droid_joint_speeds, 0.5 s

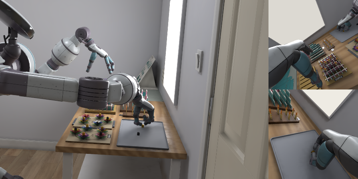R joints 124 10 -95 87 59 -60 53, 790 247 14, 0 0 -100, 83 55 0, 5, tips 24 40 134, 27 77 136, 9 54 93. L joints 23 67 58 117 79 -101 7, 501 623 242, 0 0 -100, -100 0 0, 119, tips 21 14 152, 30 -130 154, 6 -130 154. Torso joints 272. Camera 742 -1548 538, -1 98 -18, 100 2 7

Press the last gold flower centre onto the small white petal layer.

[0.00, 0.00, 0.00, 0.00, 0.00, 0.00, 0.00, 1.00, 0.000, 0.008, 0.000, 0.002, -0.014, 0.000, 0.000, 0.000, 0.000, 0.00, 0.00, 0.00, 0.00, 0.00, 0.00, 0.00, 0.00, 0.000, 0.000, 0.000, 0.000, 0.000, 0.000, 0.000, 0.000, 0.000, 0.000]
